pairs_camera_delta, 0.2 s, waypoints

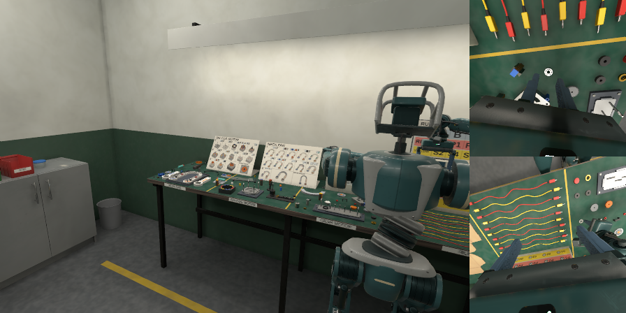R 924 44 1179, -2 97 23, -88 -12 45, 110. L 826 230 1395, 0 97 25, -74 17 -65, 34. Base. Camera 611, 2 -97 -23

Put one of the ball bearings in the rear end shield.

L: position x=-5 y=+17 z=+5 rotation rx=+0.0 ry=+0.4 rz=+0.1 grip=-2 | base forward=+0 left=+0 turn_left=+0.0
